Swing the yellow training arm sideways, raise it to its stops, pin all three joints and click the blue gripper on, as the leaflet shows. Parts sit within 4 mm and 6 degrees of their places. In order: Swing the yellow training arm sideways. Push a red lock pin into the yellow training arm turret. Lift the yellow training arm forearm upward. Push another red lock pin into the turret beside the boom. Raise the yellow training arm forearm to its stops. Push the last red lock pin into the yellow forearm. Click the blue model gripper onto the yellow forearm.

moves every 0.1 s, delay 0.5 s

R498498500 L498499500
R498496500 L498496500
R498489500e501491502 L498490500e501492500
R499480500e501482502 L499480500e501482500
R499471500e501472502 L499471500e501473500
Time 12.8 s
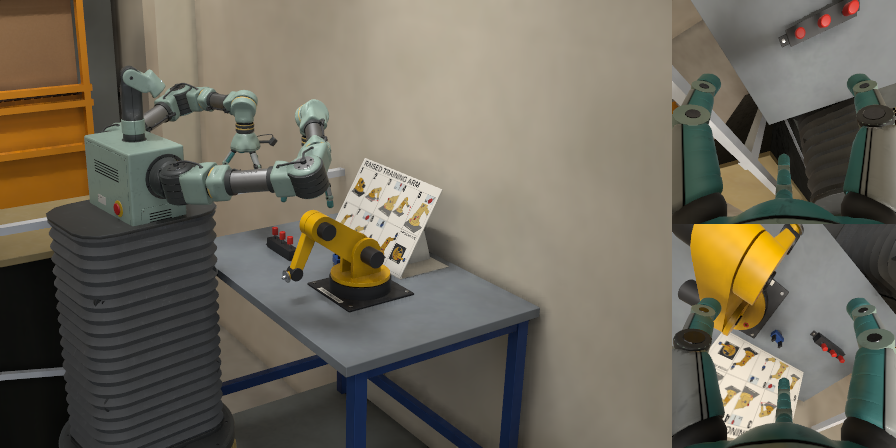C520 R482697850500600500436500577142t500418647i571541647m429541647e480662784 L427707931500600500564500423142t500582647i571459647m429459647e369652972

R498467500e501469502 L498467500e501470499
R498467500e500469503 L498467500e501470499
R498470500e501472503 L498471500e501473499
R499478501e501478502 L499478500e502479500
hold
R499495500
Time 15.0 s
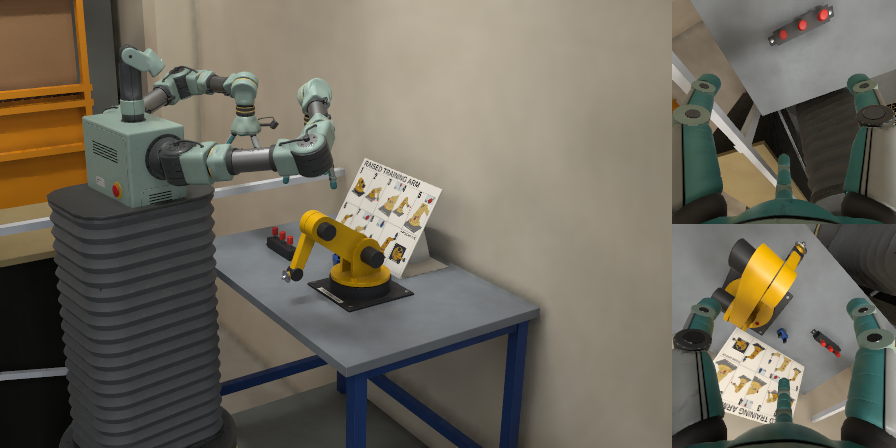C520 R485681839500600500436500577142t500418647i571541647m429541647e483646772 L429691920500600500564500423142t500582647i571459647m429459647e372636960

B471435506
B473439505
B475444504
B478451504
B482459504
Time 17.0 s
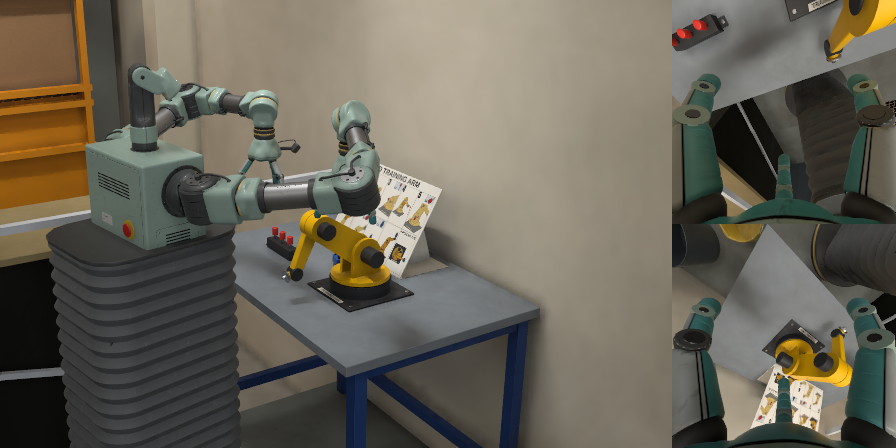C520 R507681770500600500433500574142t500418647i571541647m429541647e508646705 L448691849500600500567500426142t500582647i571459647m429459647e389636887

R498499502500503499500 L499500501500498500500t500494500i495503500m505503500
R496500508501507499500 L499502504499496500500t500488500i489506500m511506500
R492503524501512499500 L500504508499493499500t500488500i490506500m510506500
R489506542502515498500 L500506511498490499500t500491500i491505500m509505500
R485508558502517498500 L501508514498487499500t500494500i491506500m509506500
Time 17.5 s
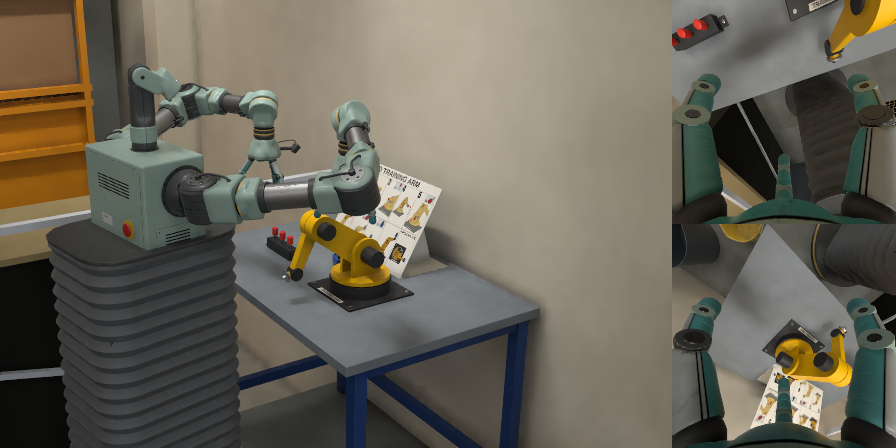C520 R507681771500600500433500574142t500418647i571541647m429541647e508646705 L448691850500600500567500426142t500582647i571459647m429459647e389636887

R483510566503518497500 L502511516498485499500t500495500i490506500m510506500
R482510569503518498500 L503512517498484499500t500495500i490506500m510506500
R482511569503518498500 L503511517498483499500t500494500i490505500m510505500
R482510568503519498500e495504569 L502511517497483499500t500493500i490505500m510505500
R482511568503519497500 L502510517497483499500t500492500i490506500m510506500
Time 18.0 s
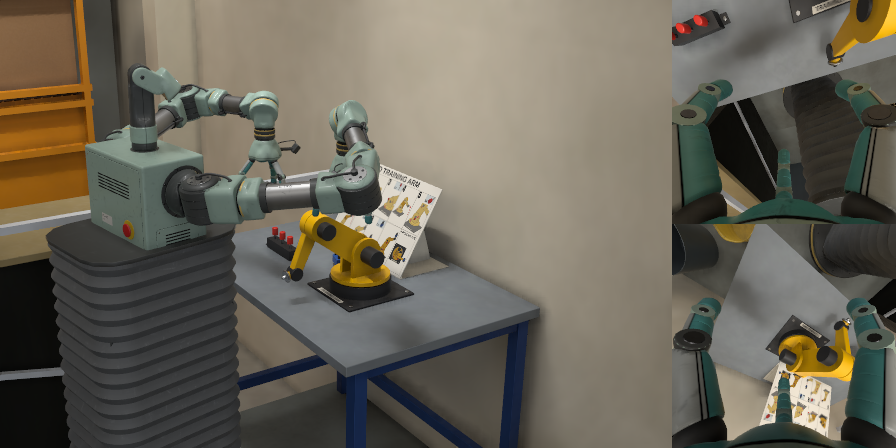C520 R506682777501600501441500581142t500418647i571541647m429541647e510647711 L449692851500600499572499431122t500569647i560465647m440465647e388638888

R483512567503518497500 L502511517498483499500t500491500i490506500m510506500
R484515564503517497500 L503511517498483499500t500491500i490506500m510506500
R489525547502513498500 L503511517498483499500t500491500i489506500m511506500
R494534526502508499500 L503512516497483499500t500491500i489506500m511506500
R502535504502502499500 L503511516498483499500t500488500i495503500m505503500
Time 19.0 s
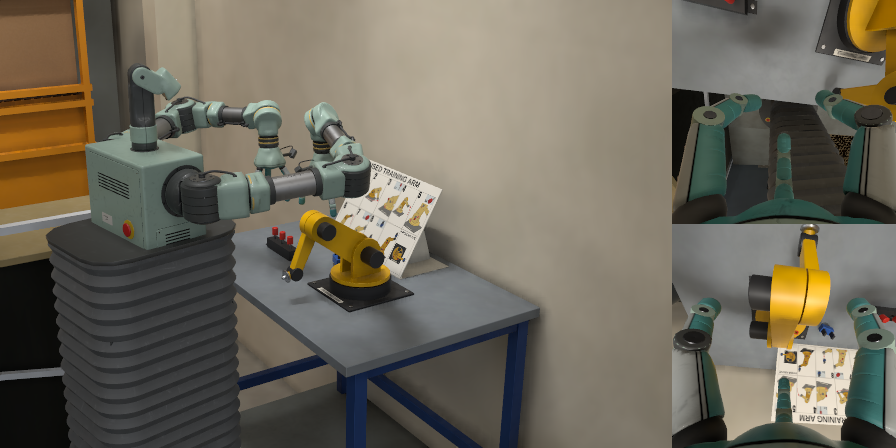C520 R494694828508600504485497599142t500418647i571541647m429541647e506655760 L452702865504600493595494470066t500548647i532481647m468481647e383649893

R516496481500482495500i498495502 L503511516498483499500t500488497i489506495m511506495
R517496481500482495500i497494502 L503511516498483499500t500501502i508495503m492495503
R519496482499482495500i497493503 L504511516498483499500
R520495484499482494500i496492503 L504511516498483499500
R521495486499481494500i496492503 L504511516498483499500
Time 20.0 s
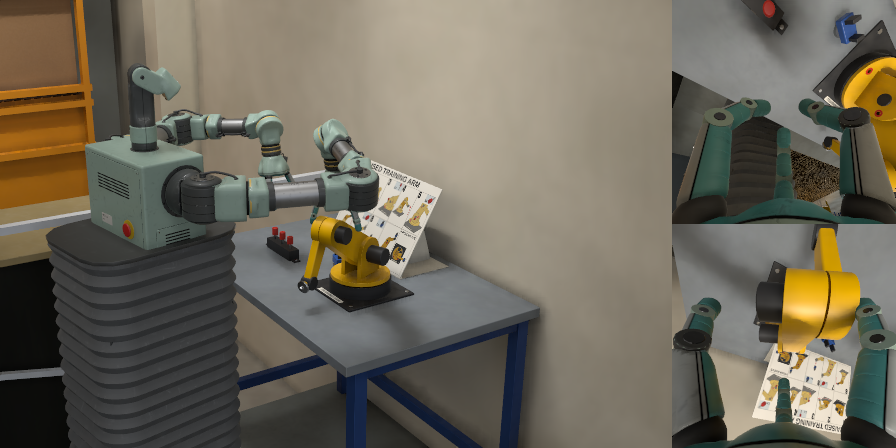C520 R505701817516598510452499588142t500418647i573544645m429541647e511658744 L455713880511599490597491522039t500528646i523486646m477486646e379659895

R525495496498482493500 L504511516498483499500
R525495498498482493500 L504511516498483499500
R525495499498482493500i494495503 L503511516498483499500
R525496501498482493500i493495503 L503512516498483499500
R525495504498482493500 L503511516498483499500
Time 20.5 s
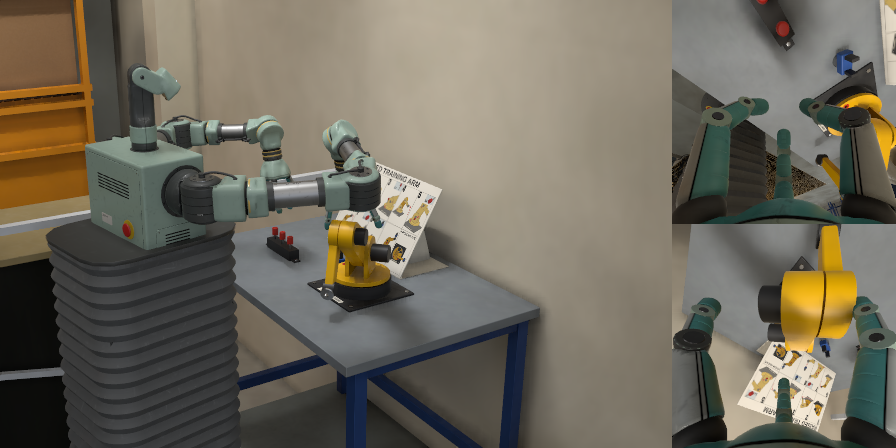C520 R514700813520597513432505573142t500418647i572541646m429541647e512655737 L457718887515598489589491546041t500529647i524486646m476486646e378664895

R524496505498483493500 L503512516497483499500
R522496506498485493500 L503511516497483499500
R519496507498487494500 L503511516498483498500
R516496507498489494500i492495504 L503512516498483499500
R513497506499490495500 L503514515498483499500
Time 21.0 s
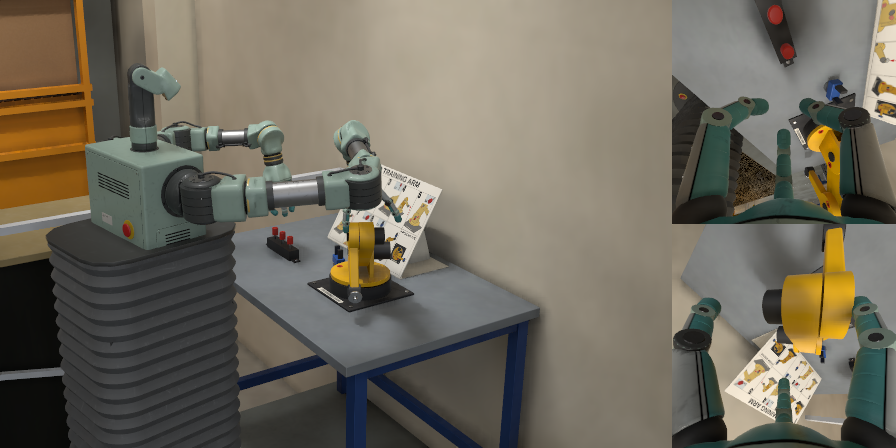C520 R523699813525596516418512555142t500418647i572540646m429541647e512653734 L459723894519598490576492564041t500529647i524486646m476486646e377668895

R510497505499492496500 L503520514498485499500
R509497505499493496500i492496503 L502526511499488499500
R508498505499494497500i492496503 L501530507499492499500
R508498505499494497500 L500531503
R507497505500494497500 L500530501
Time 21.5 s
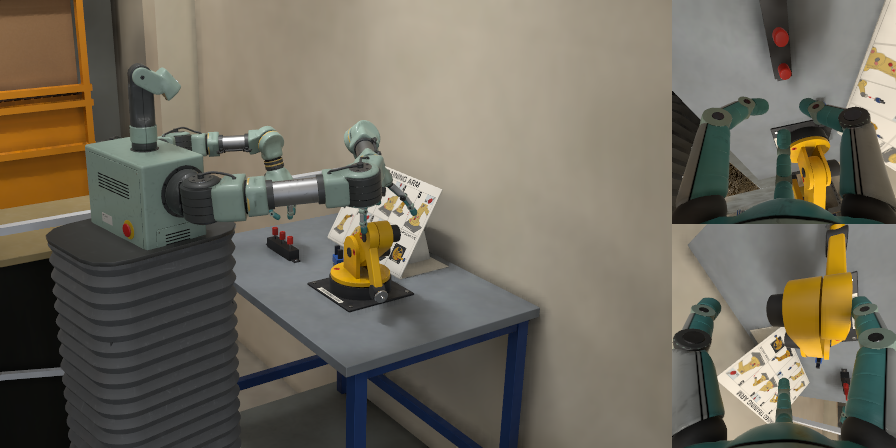C520 R533698815529594518409522534142t500418647i572540646m429541647e512652735 L461728901523597491556494583041t500529647i524486646m476486646e377673894

R506497504500495497500 L499528500
R499496500501498498500 L499523499
R493493496501502500500i492495503 L499517499
R490482494501504501500 L500510499
R491471494i493496502 L499504499
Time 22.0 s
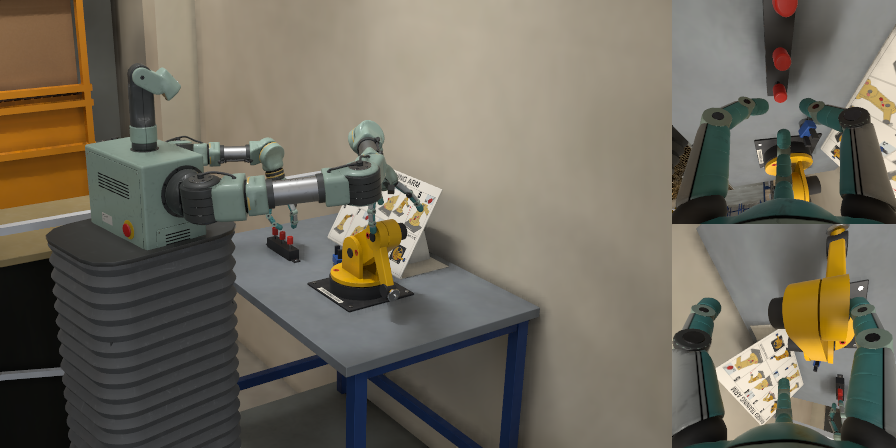C520 R537697817531593519407526525142t500418647i571540647m429541647e512652736 L462739906525597493541496591041t500529647i524486646m476486646e378679893

R493467495i497498501
R494471497i501500500
R496481498i506503498
Ri506504498
Ri505503498
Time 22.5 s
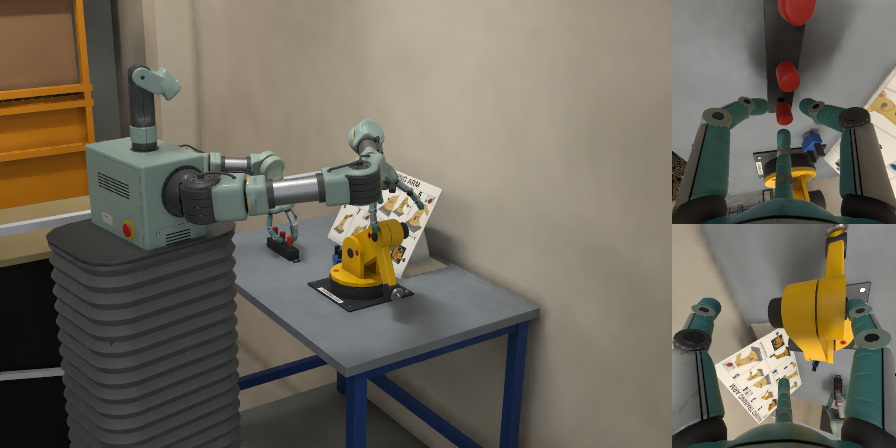C520 R537696817532593520407527523142t500418647i567539648m429541647e512651735 L462749906525597493541496591041t500529647i524486646m476486646e379685891

hold
hold
hold
hold
hold
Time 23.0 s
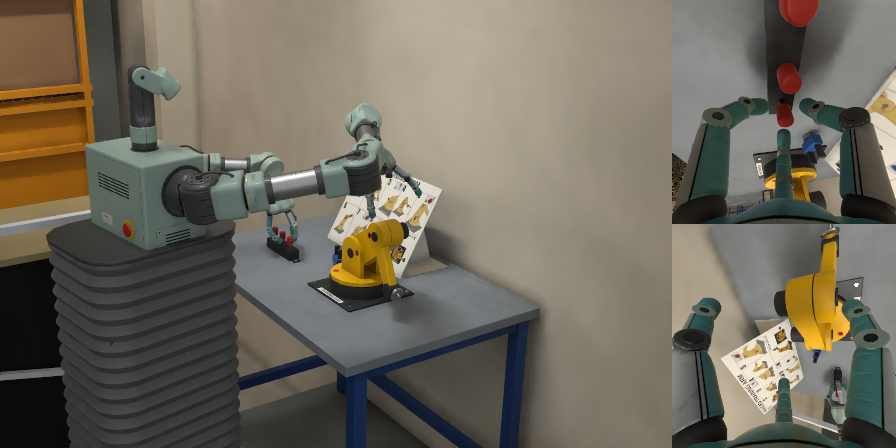C520 R535686816532593520407527524142t500418647i568539648m429541647e511645735 L462749906525596493541496591041t500529647i524486646m476486646e379685891

R498497499 L498497499
hold
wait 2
L499498499
hold
hold
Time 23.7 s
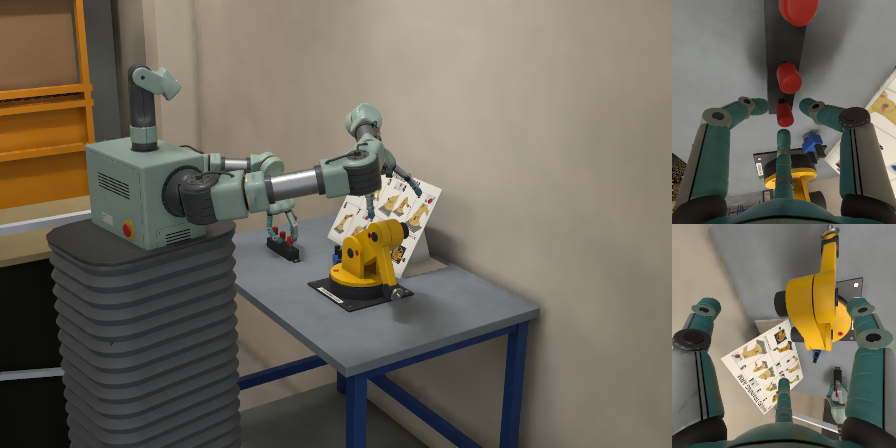C520 R535686816532593520407527524142t500418647i571541647m429541647e511645735 L462749906525596493541496591041t500529647i524486646m476486646e379685891

R500500495502498501500t500507500i494497500m506497500 L500500498t500493500i495503500m505503500
R501501490504496502500t500513500i490494500m510494500 L501501498t500488500i490506500m510506500
R503505483507491504500m510494500 L501502498t500488500
R504507478509488505500t500509499i491495499m509495499 Lt500497500i495503500m505503500
R506510472511485506500t500506500i491495500m509495500 L500499499t500492496i490506495m510506495
R507510470512483507500t500505500i491495500m510495500 L499497499t500497500i498502500m502502500
R507510469512483507500t500505500i490494500m510494500 L499489499t500492497i491505496m509505496
R507510469512482508500t500506500i491495500m510494500 L499480500t500483491i479512487m521512487
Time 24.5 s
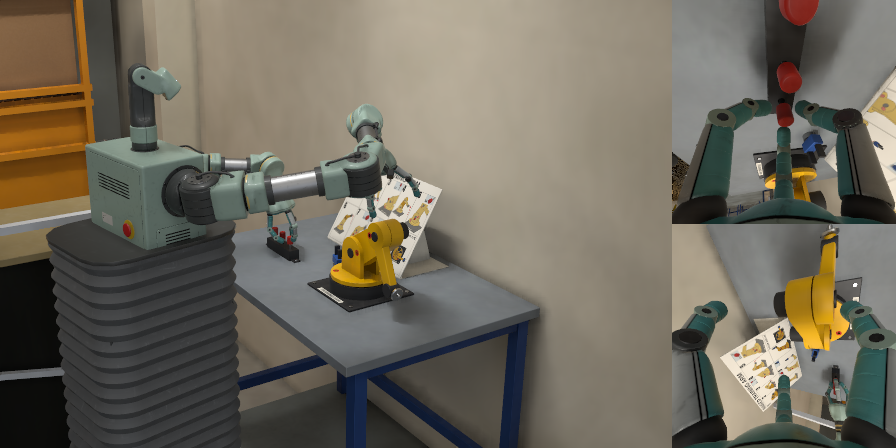C520 R535686814530593523406525523130t500427647i563537647m437537647e511646733 L462749906525596493541496591027t500521647i519489647m481489647e379685891

R507510469513483507500t500507500i491495500m509494500 L499468500t500473483i468519474m532519474e502487503
R507511469513483508500t500508500i496498500m504498500 L500460498t500476485i470518476m529517476
R507512471513483507500t500509500i496498500m504498500 L504456489i472517478m528516478
R506515473513483507500t500509500i497498500 L509458478500499500500t500477486
R504521478513483507500t500499500i495497499m506497499 L516470462
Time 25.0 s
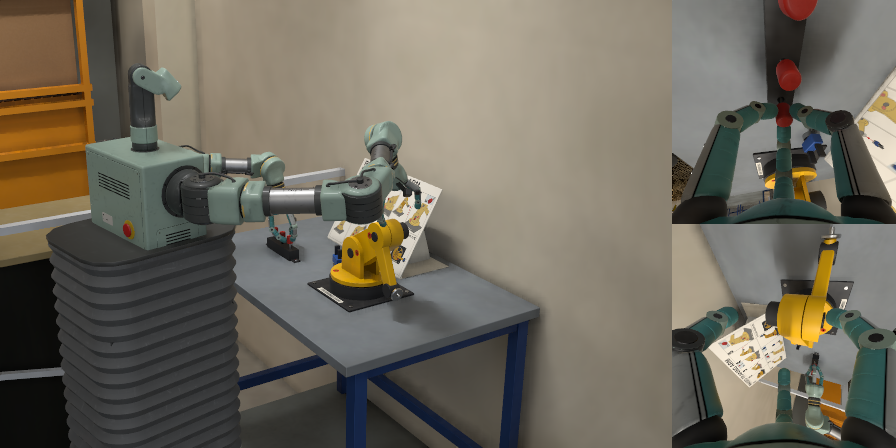C520 R538690804514590542401514504103t500437647i550529647m451529647e511655715 L462748906525597493541496591016t500516646i514492646m486492646e379685891

R501529483513483507500t500511499i481489496m519489496 L522482449500498501500
R497539490513482507500t500503500i496498500m504498500 L527491440500497500500
R495546495512482507500t500503500i503502501m495502501 L529494437500497500500
R493551499512482507500 L529495437500497500500
R491552502512484507500 L528496437
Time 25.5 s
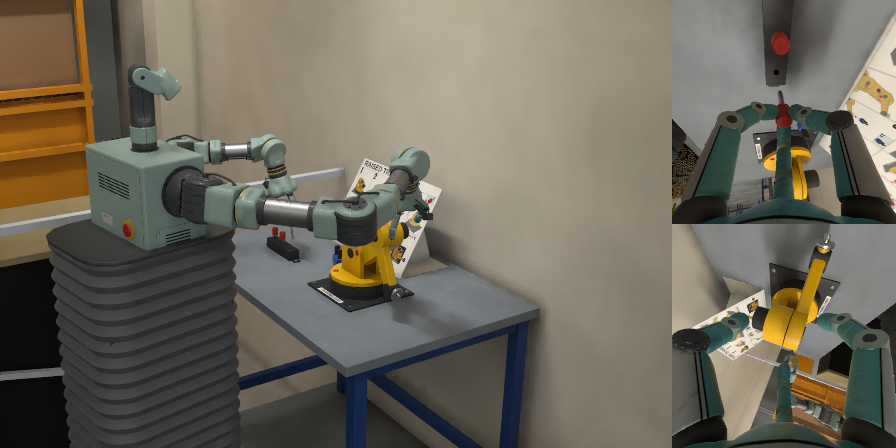C520 R540696792492581558402505481083t500450647i543525647m458524647e508663700 L465733902525596493541496591013t500514645i513492645m488493645e379678893

R488548508510487505500i503501500 L528496437500498500500t500485491i480511485m519511486
R486541513507490504500 L528496438500498500500t500487492i482510487m517510488
R484531518504494502500 L529497441500497500500t500505503i503498503m496497504
R484524520 L529499447t500497499i494503497m506503498
R486517519 L530504456t500505503i503498503m497497503
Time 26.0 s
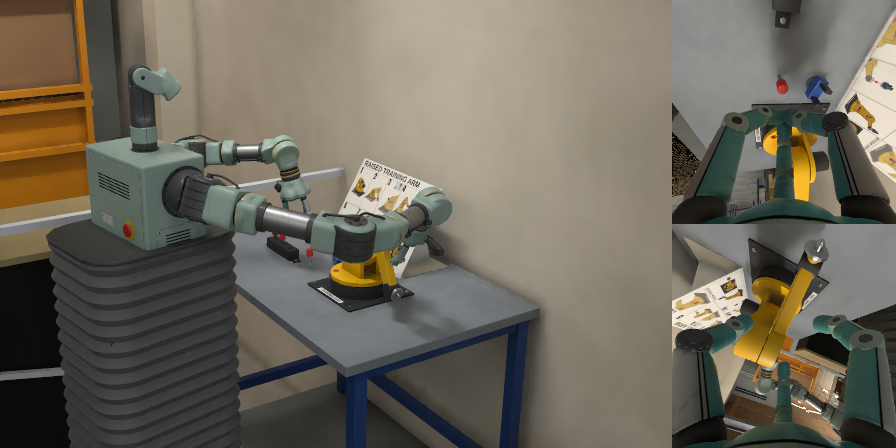C520 R539713789468567567410500457077t500452647i540523647m460523647e507672699 L476729877525597494537496593000t500507642i505497641m495498640e390676889

R488512516 L530508466500499499500t500496498i494503497m506503497
R492507511 L521508479t500505503i505496504m494496504
Li505497503
hold
R498498500
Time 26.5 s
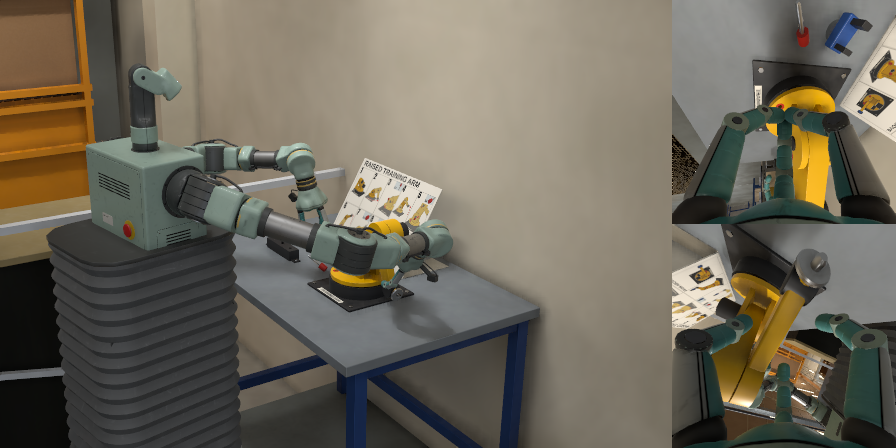C520 R534728794457559568415500447080t500452647i542524647m458524647e507683707 L488729855525597495534496594000t500509644i507496643m493497643e405677878

hold
R499498500 B500501499
R500498500500499500500 B500504497
R501498500 B501507495
R502498501500498500500 B501509493
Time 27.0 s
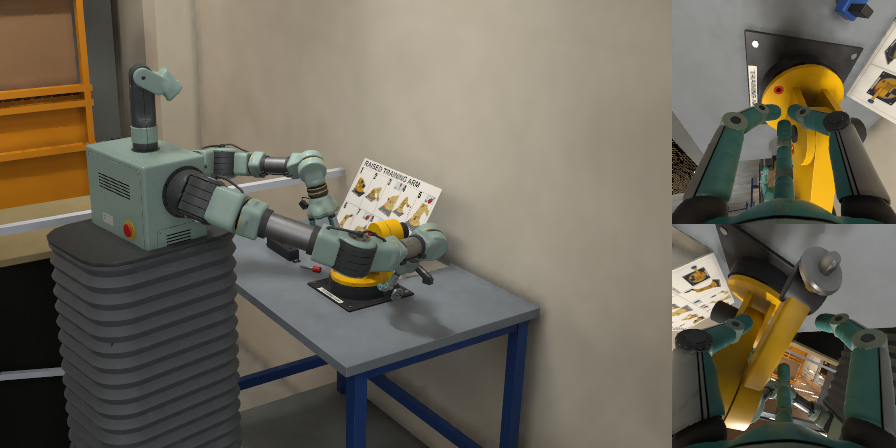C520 R531732798457560568415500447080t500452647i542524647m458524647e507685709 L496731846525597496534496594011t500514647i511494646m488494647e414678870

R503498501500498500500 B501511492
R505499501500498500500 B501513490
R505498500500497500500 B502515489
R506498500 B502516488
R506498501500497500500 B502517488
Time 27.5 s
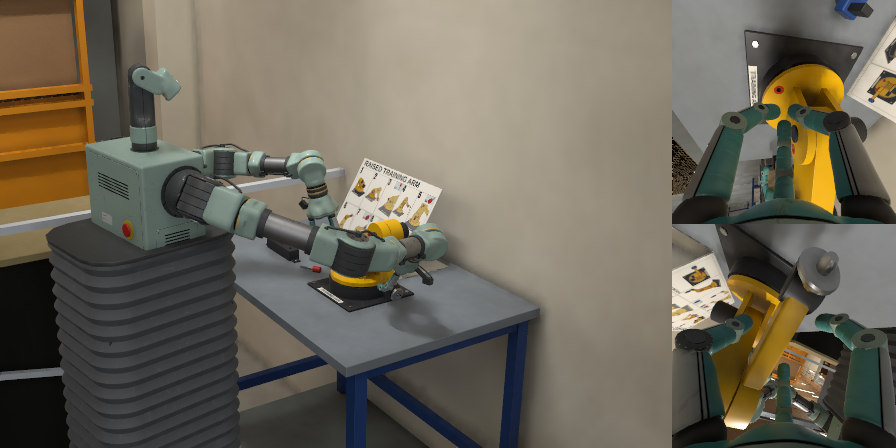C520 R531732798457559568415500447080t500452647i542524647m458524647e506685710 L496731846525597495534495594012t500514647i512493647m488493647e413678871

R506498500500497499500 B502517488
R506498500500497499500 B502516488
R506498500500497499500 B501515489
R506499500500498500500 B501514490
R504498500500498500500 B501512491
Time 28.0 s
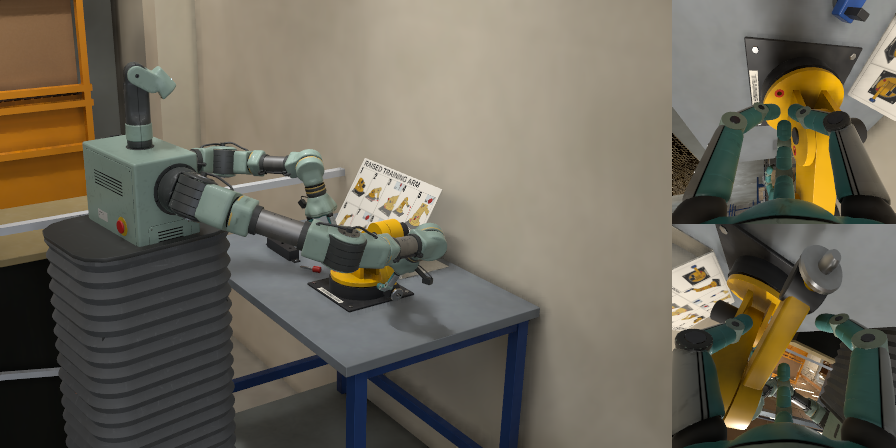C520 R531732798457559568415499447080t500452647i542524647m458524647e501685715 L495731847525597494538495592012t500514647i512493647m488493647e413678875

R503498500500498500500 B501510492
R502498500 B501507494
B501505496
R499498500
hold
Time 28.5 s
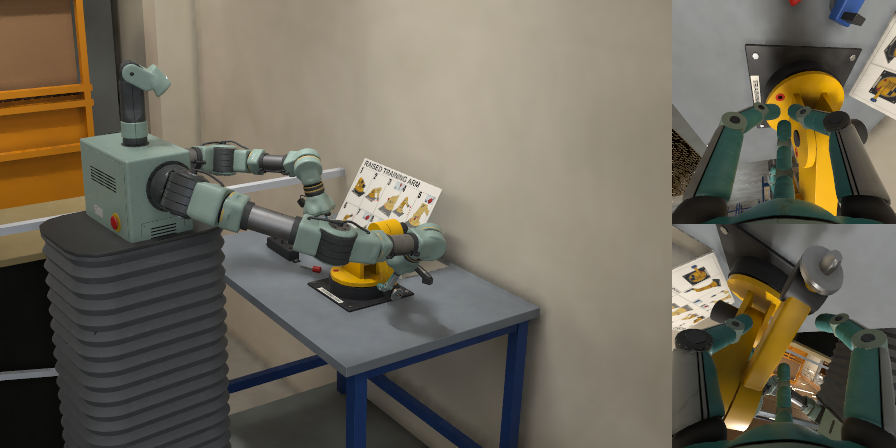C520 R531732798457559568415500447080t500452647i542524647m458524647e496684723 L494731849525597493541495591012t500514647i512493647m488493647e413678880

hold
L497501504500497501500t500503500i503498500m498498500
R497498500 L496503510500494503500t500511500i510494500m490494500
L494508518500489505500t500512500i510494500
R497498500 L494511524500485507500
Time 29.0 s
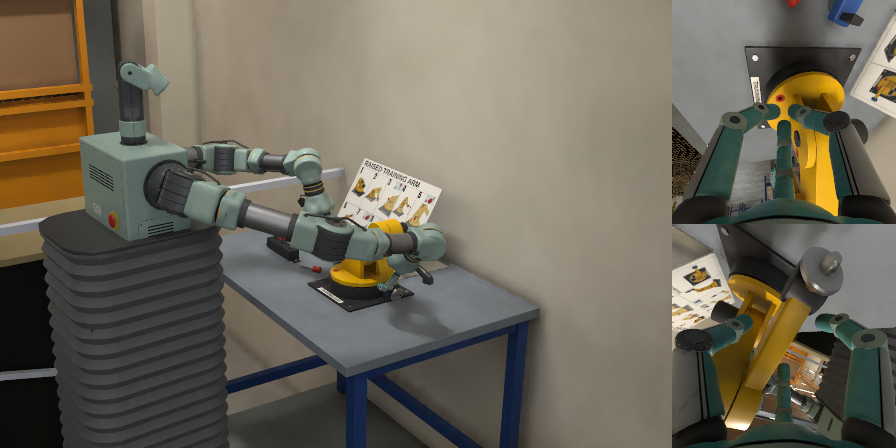C520 R532732798457559568415500447080t500452647i542524647m458524647e494683727 L493731850525597493543496590012t500514647i512493647m488493647e414678882

L493514529500481508500
L492516532500480509500t500501500m498499500
L492517533500479509500
L492518534500479510500
L492519534500478510500
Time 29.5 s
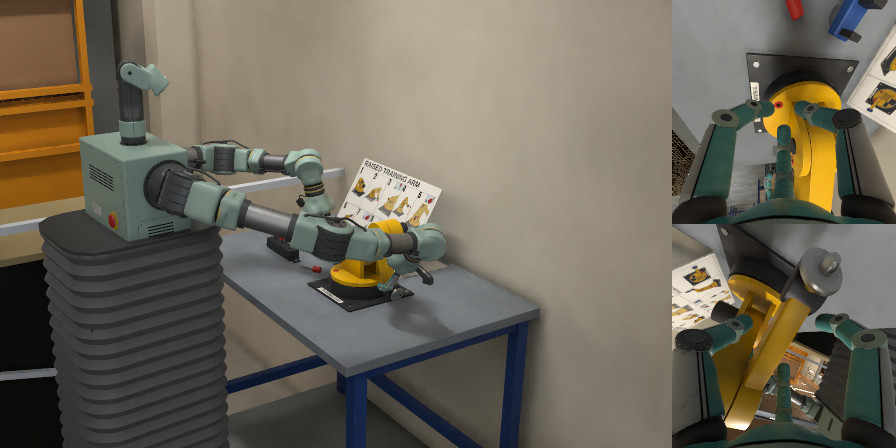C520 R532732798457559568415500447080t500452647i542524647m458524647e494683727 L492733853522597495536497593031t500524647i520489647m480489647e413678882

R497498500 L491521533500479510500
L487528529500483507500
L482535523500489505500
L480534517500494503500
L483528510
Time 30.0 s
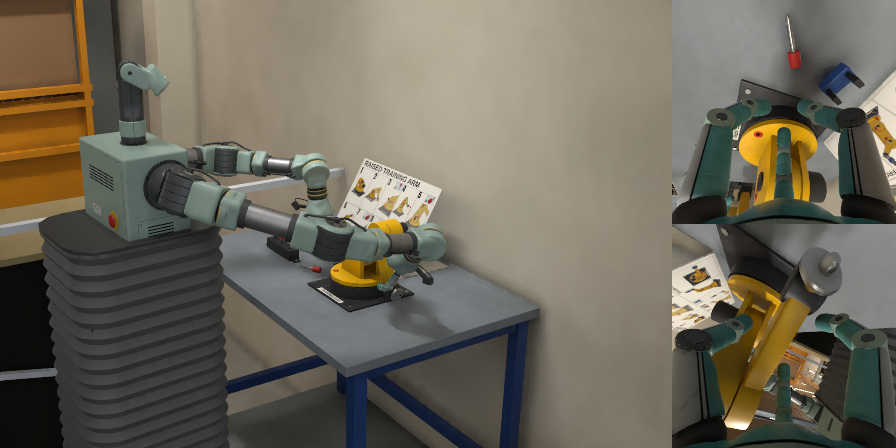C520 R532732798457559568415500447080t500452647i542524647m458524647e494683727 L490741867509600499508500600036t500526647i522487647m478487647e414679881

L490515505
hold
L497500500501500499500
hold
hold
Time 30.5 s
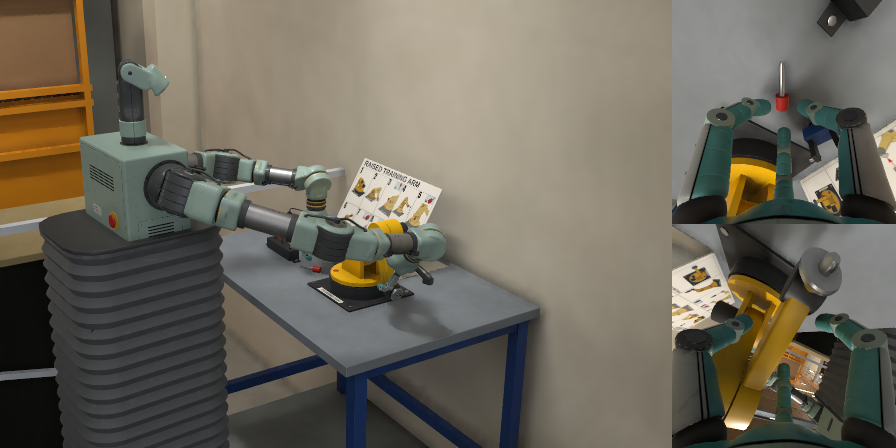C520 R532732798457559568415500447080t500452647i542524647m458524647e494683727 L484754877500600499488500599036t500526647i522487647m477487647e414684879

hold
hold
hold
hold
hold
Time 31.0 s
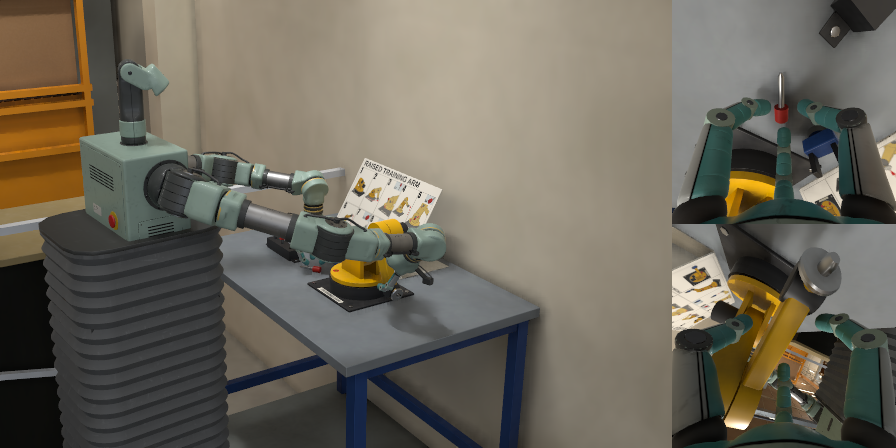C520 R532732798457559568415500447080t500452647i542524647m458524647e494683727 L482757878500600500487500599036t500526647i522487647m477487647e412686880

R497498500
R496497501
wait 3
L504500497500501500500
L509501493500502500500
L513504490500503500500
L513506490500503500500
L509509493
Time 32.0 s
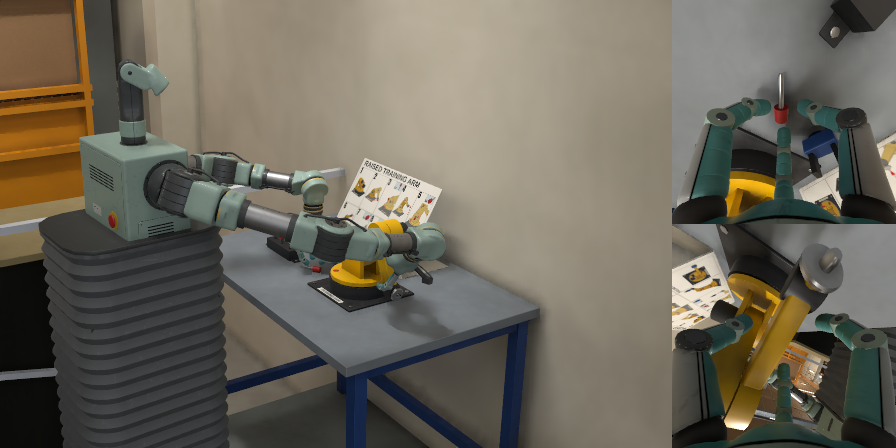C520 R531732798457559568415500447080t500452647i542524647m458524647e494683726 L482757878500600500487500599036t500526647i522487647m477487647e412686880

L504511495
R497498500 L500512498
L498512499
hold
hold
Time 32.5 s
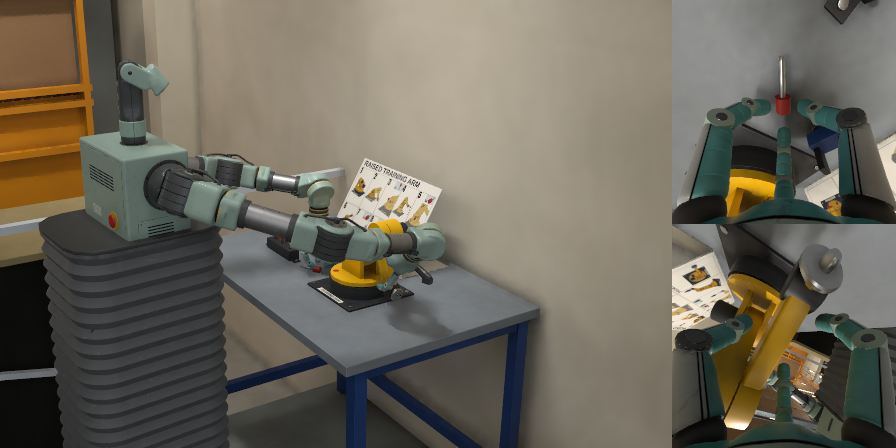C520 R531732798457559568415500447080t500452647i542524647m458524647e494683726 L487759875500600500490500600036t500526647i522487647m477487647e416686874

hold
L497499500
hold
Lt500495500i496503500m504502500
hold
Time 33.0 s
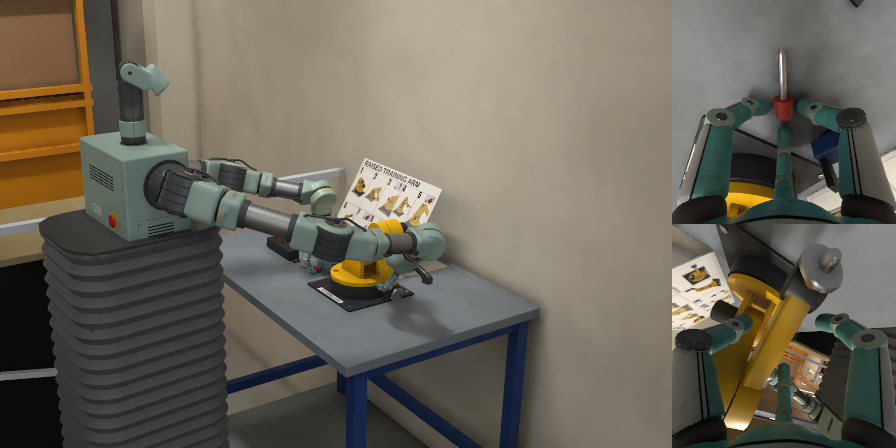C520 R531732798457559568415500447080t500452647i542524647m458524647e494683726 L488764874500600500491500600036t500526647i522487647m478487647e419688868

Lt500495500i496503500m504503500
Lt500495500i495502500m505503500
Lt500495500i495502500
Lt500497499i496502499m504502499
Lt500496498i495503498m504502498
Lt500496498i494504497m504503498
Li495504498
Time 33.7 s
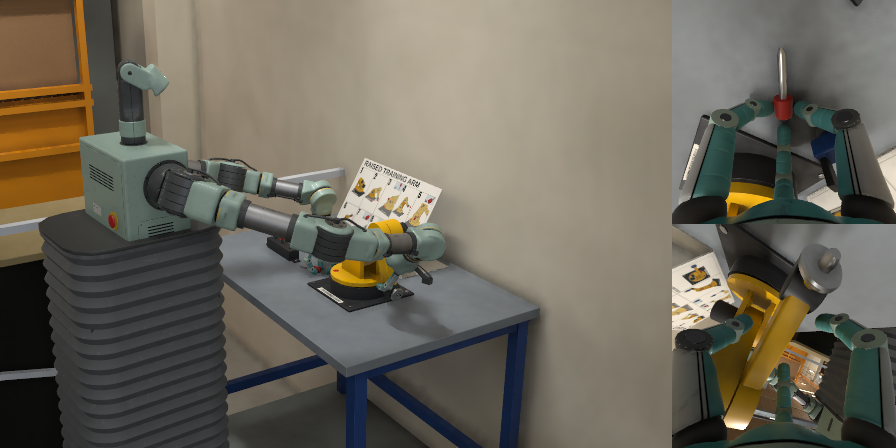C520 R531732798457559568415500447080t500452647i542524647m458524647e494683726 L488764874500600500491500600027t500521647i519489647m481489647e419688868

hold
Lm501500500
hold
hold
hold
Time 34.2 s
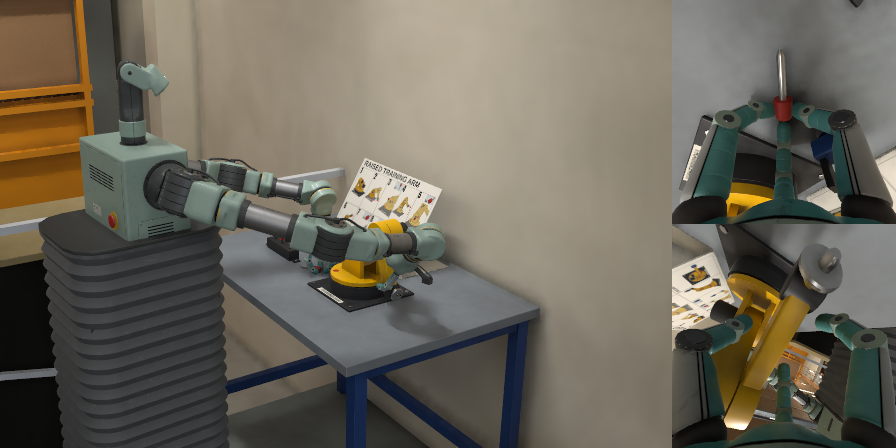C520 R531732798457559568415500447080t500452647i542524647m458524647e494683726 L488764875500600500491500600019t500518646i516490646m487492645e419688868

L497492499
L497485499
L498477500
L497474500
L497473500
L497473499
L498474500
L497478500
